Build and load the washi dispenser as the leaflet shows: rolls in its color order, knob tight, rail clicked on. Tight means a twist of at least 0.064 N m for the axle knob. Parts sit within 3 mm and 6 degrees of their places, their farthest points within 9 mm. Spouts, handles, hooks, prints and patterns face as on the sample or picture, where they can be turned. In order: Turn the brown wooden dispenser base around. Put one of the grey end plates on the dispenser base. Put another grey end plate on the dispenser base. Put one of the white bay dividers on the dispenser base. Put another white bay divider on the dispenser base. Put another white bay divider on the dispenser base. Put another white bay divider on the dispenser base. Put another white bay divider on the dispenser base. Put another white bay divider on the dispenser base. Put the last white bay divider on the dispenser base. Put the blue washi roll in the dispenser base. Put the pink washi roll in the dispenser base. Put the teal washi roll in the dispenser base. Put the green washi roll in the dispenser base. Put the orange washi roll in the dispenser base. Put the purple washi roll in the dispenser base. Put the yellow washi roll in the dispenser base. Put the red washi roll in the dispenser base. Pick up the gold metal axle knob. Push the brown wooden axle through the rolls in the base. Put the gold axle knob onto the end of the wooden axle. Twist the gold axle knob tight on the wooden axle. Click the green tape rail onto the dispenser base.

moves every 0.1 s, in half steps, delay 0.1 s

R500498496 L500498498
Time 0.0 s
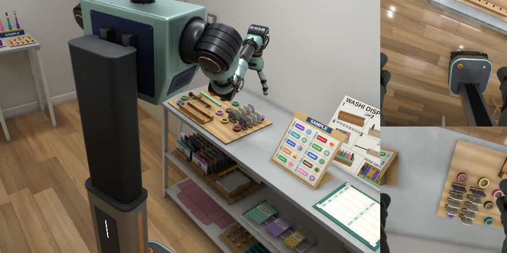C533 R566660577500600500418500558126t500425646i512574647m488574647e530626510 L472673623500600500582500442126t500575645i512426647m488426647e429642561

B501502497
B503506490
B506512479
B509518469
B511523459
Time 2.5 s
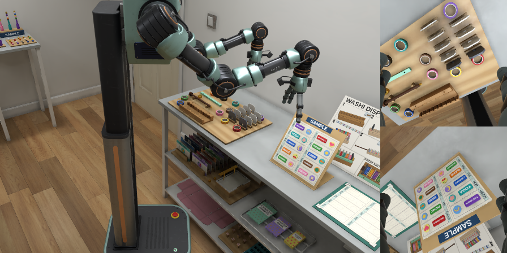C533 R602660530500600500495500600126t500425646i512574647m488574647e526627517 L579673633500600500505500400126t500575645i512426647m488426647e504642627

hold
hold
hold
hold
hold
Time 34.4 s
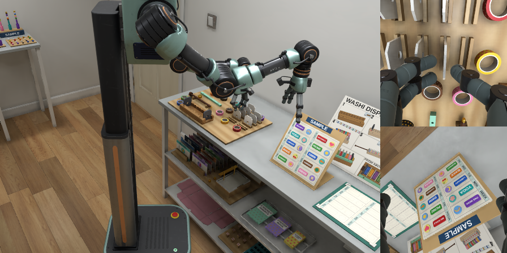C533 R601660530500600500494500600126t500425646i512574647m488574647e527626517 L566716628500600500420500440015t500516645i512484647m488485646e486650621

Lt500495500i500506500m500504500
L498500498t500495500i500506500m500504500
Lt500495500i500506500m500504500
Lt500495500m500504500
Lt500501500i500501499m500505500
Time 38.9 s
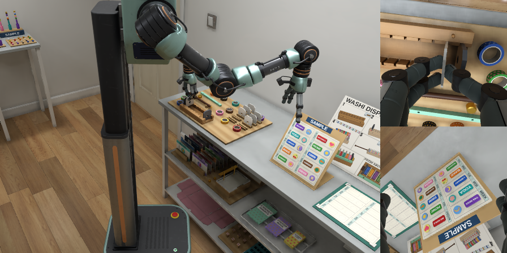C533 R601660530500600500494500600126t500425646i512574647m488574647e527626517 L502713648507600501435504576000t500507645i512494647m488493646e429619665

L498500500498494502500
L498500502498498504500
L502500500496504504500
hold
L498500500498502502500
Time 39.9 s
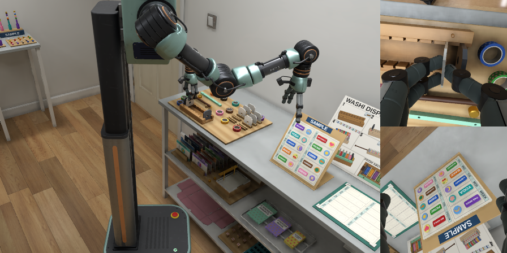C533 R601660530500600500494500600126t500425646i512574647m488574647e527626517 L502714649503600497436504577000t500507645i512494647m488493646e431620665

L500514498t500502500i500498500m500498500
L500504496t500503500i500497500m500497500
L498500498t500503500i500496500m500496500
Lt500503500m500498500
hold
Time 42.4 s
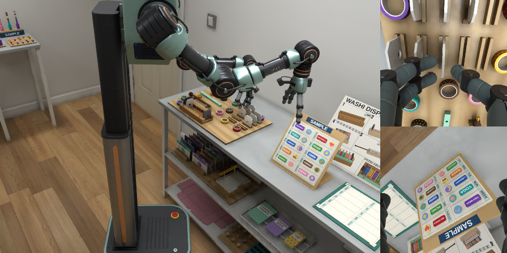C533 R601660530500600500494500600126t500425646i512574647m488574647e527626517 L573715633500600500421499439016t500517646i512484646m488484646e494647625

L498498498
hold
hold
hold
hold
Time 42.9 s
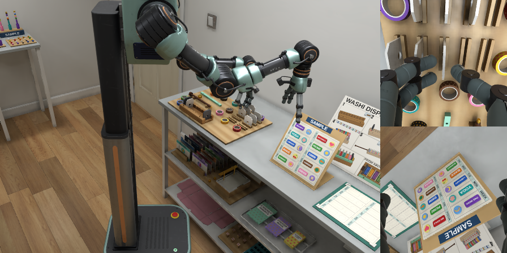C533 R601660530500600500494500600126t500425646i512574647m488574647e527626517 L573715633500600500420500439016t500517646i512484646m488484646e494647624

L498498498
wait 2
L500496498
hold
L498506500t500495500i500505500m500504500
L494524502502498500500
L494526500t500495500m500504500
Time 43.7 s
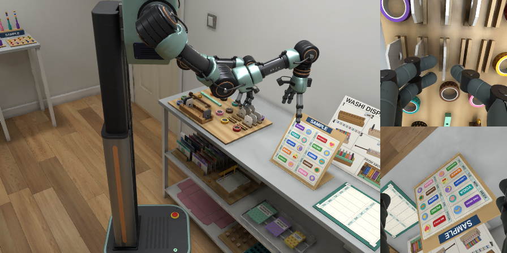C533 R601660530500600500494500600126t500425646i512574647m488574647e527626517 L573715633500600500420500439015t500517646i512484646m488485646e494647624

L496514498t500495500i500505500m500504500
L498502500t500495500i500505500m500504500
Lt500495500i500505500m500504500
Lt500495500i500505500m500504500
Lt500499500i500501500m500502500
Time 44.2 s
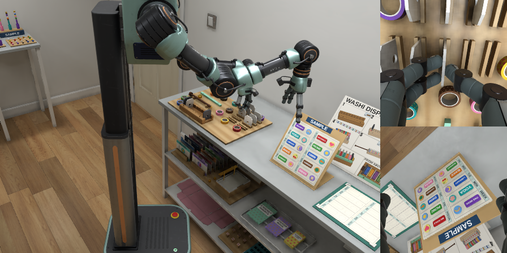C533 R601660530500600500494500600126t500425646i512574647m488574647e527626517 L573719634500600500421500439001t500509646i512491647m488491646e494647624

Lt500490495i500508496m500507497
Lt500481489i500515492m500514493
L498486498t500474484i500520489m500519490
L496464498500502500500
L472450504502518500500i500520490m500519490
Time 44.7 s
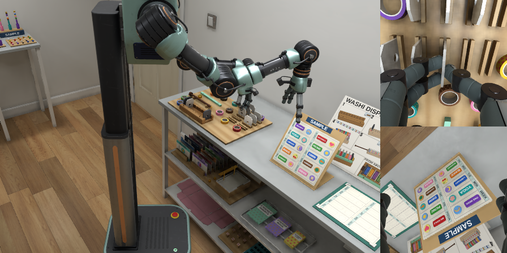C533 R601660530500600500494500600126t500425646i512574647m488574647e527626517 L573717634500600500421500439000t500507645i512493646m488492646e494647624

L433452512504544498500
L399468516504564498500
L383484520506574498500
L377496523506580496500
L377500521506582496500
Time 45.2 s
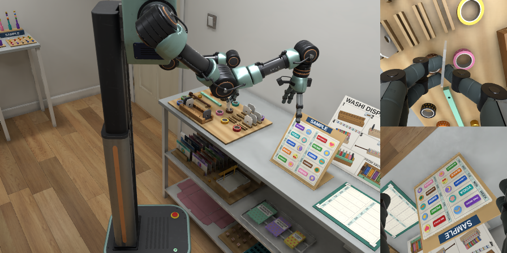C533 R601660530500600500494500600126t500425646i512574647m488574647e527626517 L551709638504600504401504485000t500507645i512493646m488492646e472651630

L375500521506582498500
L375500523508582498500
L379498523506580496500
L383498520506578496500
L403502515504564498500
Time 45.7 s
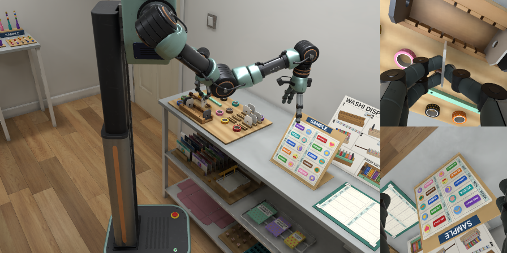C533 R601660530500600500494500600126t500425646i512574647m488574647e527626517 L518709643511599505419506558000t500507645i512493646m488492646e437636651

L434508510502542500500
L464508504502522500500
L486502499502510500500
hold
hold
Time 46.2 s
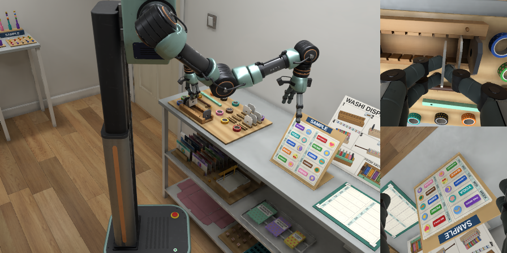C533 R601660530500600500494500600126t500425646i512574647m488574647e527626517 L506710645513599503439506579000t500507645i512493646m488492646e427621662

L498498500500498500500
hold
hold
L496506500500496500500
L494512500502494500500
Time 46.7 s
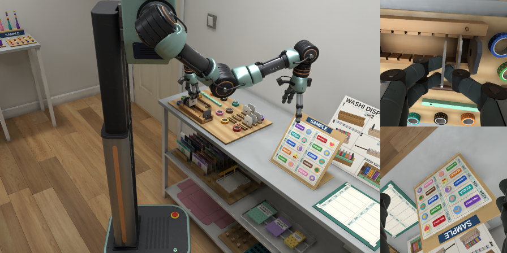C533 R601660530500600500494500600126t500425646i512574647m488574647e527626517 L505711646513599503439506579000t500507645i512493646m488492646e427621662

L492508498
hold
L496498494
L498498494
L500498494
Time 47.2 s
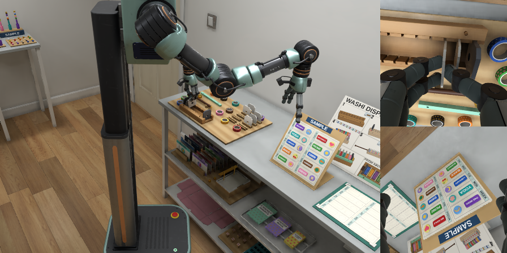C533 R601660530500600500494500600126t500425646i512574647m488574647e527626517 L504712645513599504437505577000t500507645i512493646m488492646e426622660

L500498494
L500498492
hold
L498498496498498502500
L496498498496496504500
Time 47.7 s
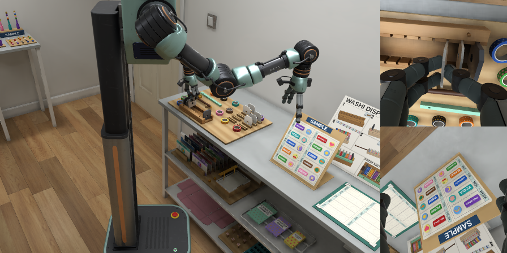C533 R601660530500600500494500600126t500425646i512574647m488574647e527626517 L505713644513599504437505577000t500507645i512493646m488492646e425624658

L498500498496500506500
L500500498496502506500
L500498500496498504500
L498498500498494502500
L498500498498500500500
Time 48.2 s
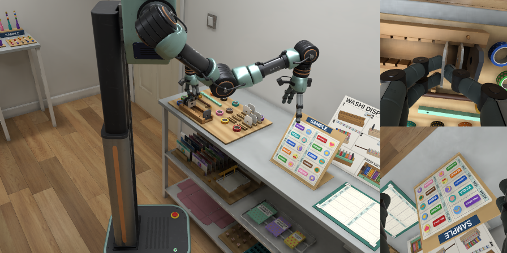C533 R601660530500600500494500600126t500425646i512574647m488574647e527626517 L505713644508600501435505576000t500507645i512493646m488492646e428624659

L498500498498506502500
L498500500498502502500
L498500500498494502500
L500500500496498504500
L502500502496504506500
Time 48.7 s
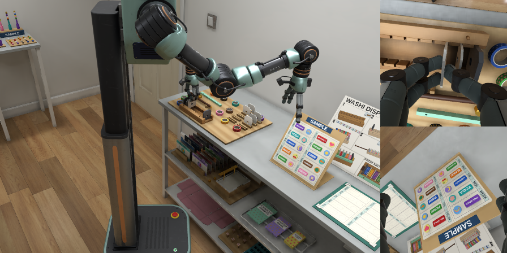C533 R601660530500600500494500600126t500425646i512574647m488574647e527626517 L505713645506600499434505575000t500507645i512493646m488492646e429624660

hold
hold
hold
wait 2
L500510498502500502500t500488494i500511495m500510496
L502520498502500504500t500500499i500501500m500501500
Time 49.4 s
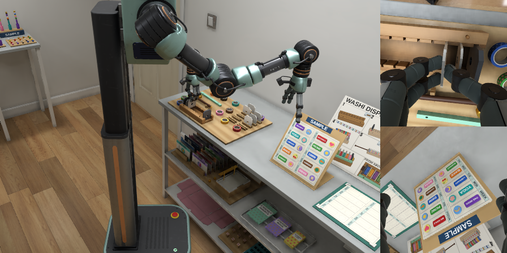C533 R601660530500600500494500600126t500425646i512574647m488574647e527626517 L505714645504600497436504577000t500507645i512493646m488492646e430625661

L502514496502500504500t500501500i500499500m500499500
L500504496t500502500i500497500m500497500
Lt500503500i500496500m500496500
L498500498m500497500
Li500498500m500499500
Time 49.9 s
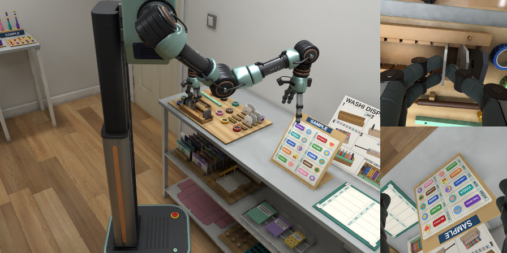C533 R601660530500600500494500600126t500425646i512574647m488574647e527626517 L506717645501600499436502577003t500510645i512491647m488490646e431630656

Lt500502500
L498496500t500506500i500496500m500498500
L498478500t500508500m500496500
L506462498500494500500t500508500i500496500
L540460494500476500500t500504501
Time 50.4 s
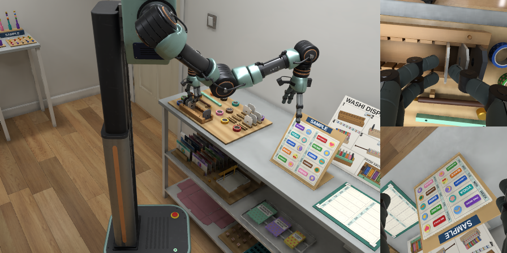C533 R601660530500600500494500600126t500425646i512574647m488574647e527626517 L506714645501600499435502576013t500516645i512486647m488486646e431628657

L578470492500454500500t500500501
L602482488500440500500
L615492486500432500500
L617498486500430502500
L617500486500430502500
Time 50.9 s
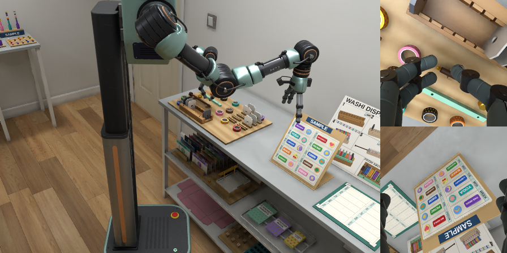C533 R601660530500600500494500600126t500425646i512574647m488574647e527626517 L530709643501600499407501536016t500517646i512484647m488484646e447641649

L612502488502432500500
L615502488502430500500
L615504488500430500500
L615506488502430500500
L608506488502434500500
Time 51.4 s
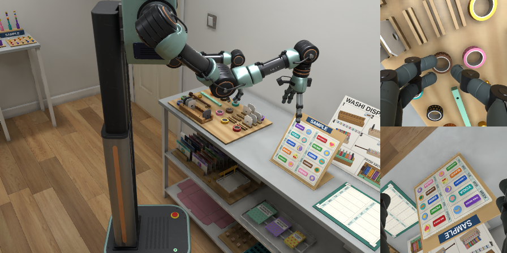C533 R601660530500600500494500600126t500425646i512574647m488574647e527626517 L562711640500600499404500472016t500517646i512484647m488484646e479649633

L596506489502442498500
L564512492502462498500
L530518496500480498500
L508514500500492498500
hold
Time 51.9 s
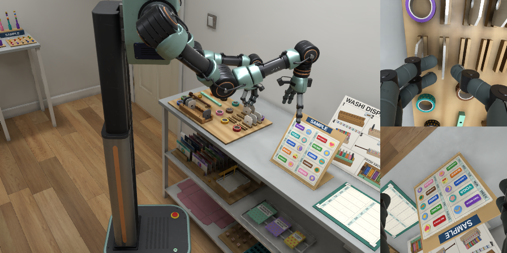C533 R601660530500600500494500600126t500425646i512574647m488574647e526627517 L580715639499600500421499438016t500517646i512484647m488484646e502643627

hold
L498498498500500500500
L498498498
L498500498t500495500i500504500m500504500
L494514500t500494500i500505500
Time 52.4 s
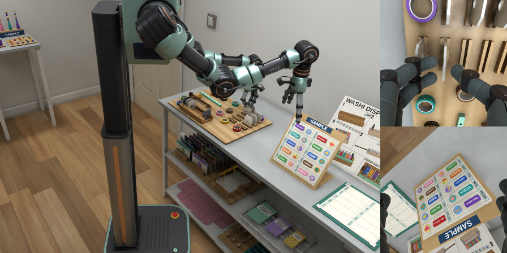C533 R601660530500600500494500600126t500425646i512574647m488574647e527626517 L580715639500600500422500438016t500517646i512484647m488484646e503643626

L492526500t500494500i500505500m500505500
L496520500t500494500i500505500m500505500
Lt500494500i500505500m500505500
L498500498t500494500i500505500m500505500
Lt500499500i500506500m500502500
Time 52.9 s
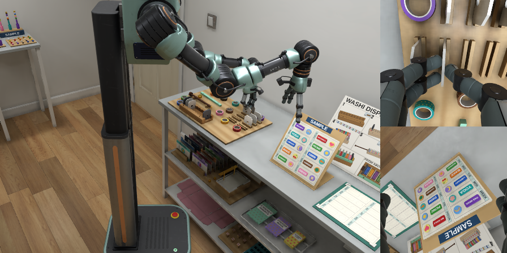C533 R601660530500600500494500600126t500425646i512574647m488574647e527626517 L580719639500600500421500438001t500509646i512491647m488491647e503642626

L496498498t500490495i500507497m500507497
Lt500481489i500514493m500514493
Lt500473483i500519489m500520490
L498494500t500475484m500519490
L498478498500502500500t500475485i500520489m500520490
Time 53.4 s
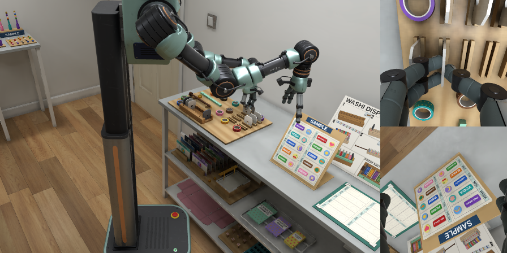C533 R601660530500600500494500600126t500425646i512574647m488574647e527626517 L580720639500600500421500438000t500507645i512493647m488492646e503642626

L490460499500506500500
L464452500502520498500
L434454502504540498500
L406470503504556498500
L390486504506568498500
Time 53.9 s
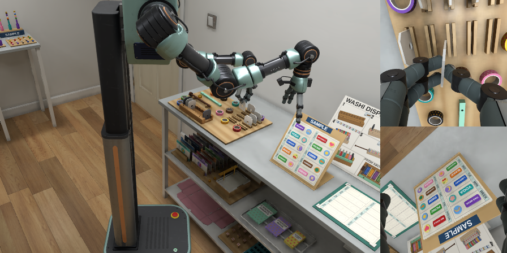C533 R601660530500600500494500600126t500425646i512574647m488574647e527626517 L571710639501600502410502456000t500506645i512493646m488492646e493646628

L382498504506572496500
L384500504506572496500
L384500506506572498500
L384500506506572498500
L384500504506572498500
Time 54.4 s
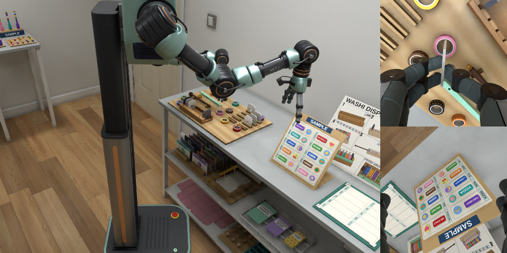C533 R601660530500600500494500600126t500425646i512574647m488574647e527626517 L540709641507600505402506521000t500506645i512493646m488492646e459648637

L386498504506572498500
L388498504506568498500
L400500503504560498500
L430504502502544498500
L460508500502526500500
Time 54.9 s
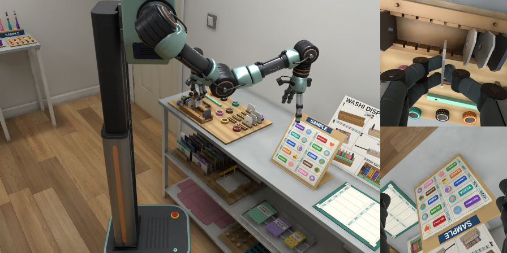C533 R601660530500600500494500600126t500425646i512574647m488574647e527626517 L512709642513599504432506574000t500506645i512493646m488492646e431631653

L482506499
L494502498500502500500
hold
hold
L496504500502498500500
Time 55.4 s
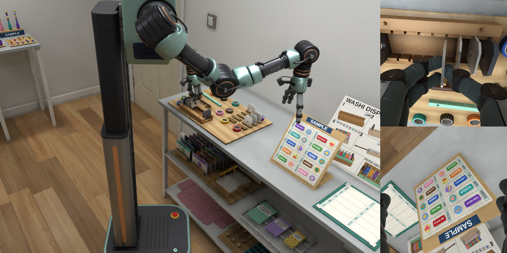C533 R601660530500600500495500600126t500425646i512574647m488574647e527626517 L508711642513599503439506579000t500506645i512493646m488492646e427627656

L494510500
L494506496502498500500
L494500494
L496498494
L500500494
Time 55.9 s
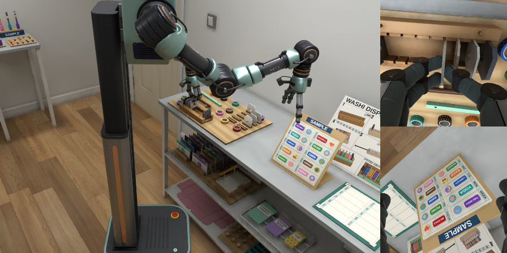C533 R601660530500600500494500600126t500425646i512574647m488574647e527626517 L507712642513599505438505578000t500506645i512493646m488492646e426628654

L500498494
L500498494
L500498494
L500498494
L498498496498498502500
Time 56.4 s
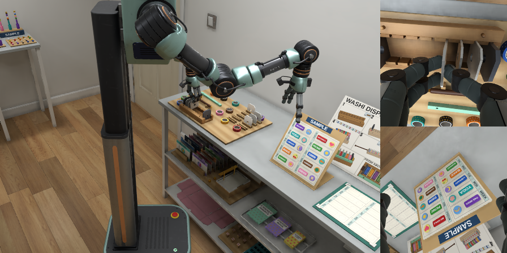C533 R601660530500600500494500600126t500425646i512574647m488574647e527626517 L508713641513599505438505578000t500506645i512493646m488492646e426629652

L496498496496496504500
L498498498496500504500
L500500500496502504500
L498500500496498504500
L498498500498494504500
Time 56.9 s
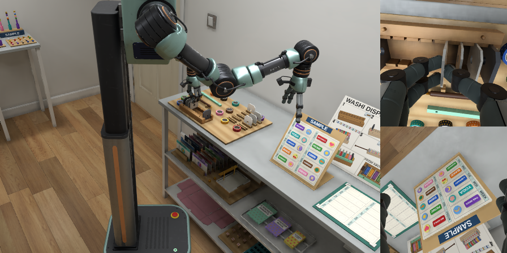C533 R601660530500600500494500600126t500425646i512574647m488574647e527626517 L508713641509600501437505577000t500506645i512493646m488492646e427630653

L498498498498500502500
L500500496498506502500
L498500498498502502500
L498500500498494502500
L498500502496498504500
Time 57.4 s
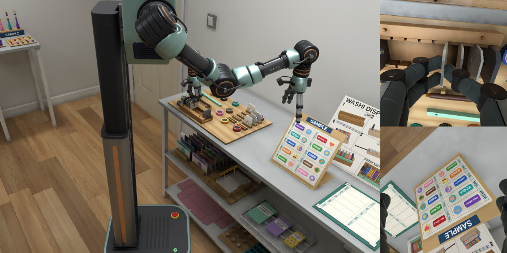C533 R601660530500600500494500600126t500425646i512574647m488574647e527626517 L508713641507600500436505577000t500506645i512493646m488492646e429630654

L500502502496504504500
L500500500498504504500
hold
hold
L498498498t500476486m500520489
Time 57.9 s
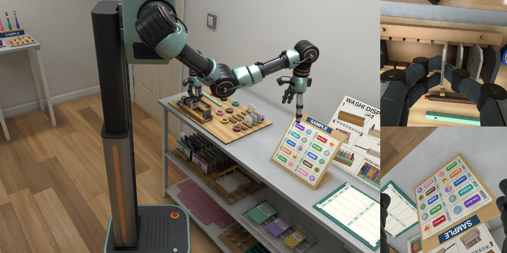C533 R601660530500600500494500600126t500425646i512574647m488574647e527626517 L508714641504600498437504577000t500506645i512493646m488492646e431630655

hold
hold
L500510498502500502500t500487494i500511495m500511495
L502520498502500504500t500499500i500501500m500500501
L500514496502500504500t500501500i500499500m500499500
L500504498t500503500i500497500m500497500
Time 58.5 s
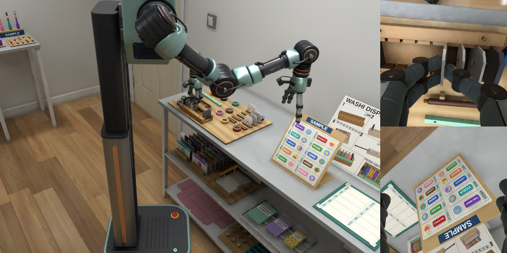C533 R601660530500600500494500600126t500425646i512574647m488574647e527626517 L508716641502600499437502578000t500508646i512492647m488491647e432633651

Lt500503499i500496499m500496499
L498500498t500503499
Lm500499500
Lt500503500
L498494498t500507500i500496500m500497500
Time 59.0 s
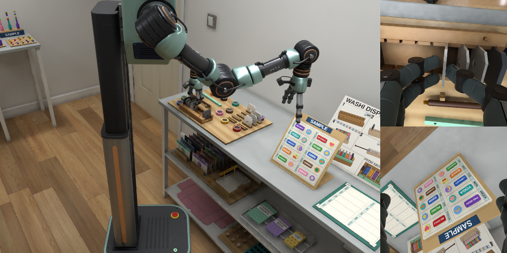C533 R601660530500600500494500600126t500425646i512574647m488574647e527626517 L509717641502600499437502578005t500510644i512488646m488488646e432634650

L498478498500498500500t500509501m500496500
L506462496500494500500t500509501
L537462482500476500500t500504501
L572468468500454500500t500499500
L594482457500440500500t500498500
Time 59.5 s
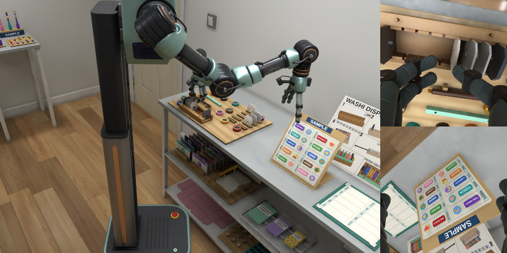C533 R601660530500600500494500600126t500425646i512574647m488574647e527626517 L514710639502600499427502569018t500520645i512484646m488484646e434635651

L606492452500432502500t500498500
L609498450500430502500
L607500450500432500500
L607502450500430500500
L606504452500430500500
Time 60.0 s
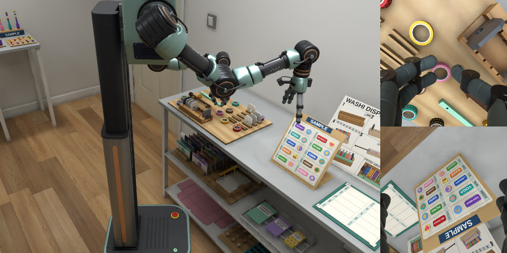C533 R601660530500600500494500600126t500425646i512574647m488574647e527626517 L543709627501600500401501512016t500517645i512484646m488484646e460651627

L606504454500432500500
L604504454502432500500
L598506455502434500500
L592506457500440500500
L559514473500460498500
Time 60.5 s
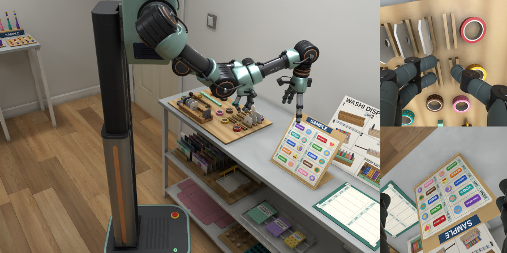C533 R601660530500600500494500600126t500425646i512574647m488574647e527626517 L572711614499600500413499451016t500517645i512484646m488484646e490650611

L527520488500480498500
L506514496500492498500
hold
hold
hold
